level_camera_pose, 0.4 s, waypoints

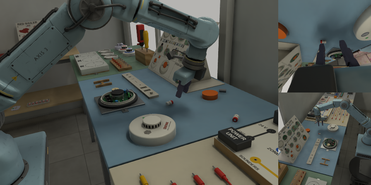R 127 301 724, -24 95 19, -61 1 -79, 36. Base. Camera 384, -4 38 92, 100 9 0
R532575431476595519439501421036 B500500500

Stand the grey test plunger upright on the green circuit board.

R549578444485589543406501466036
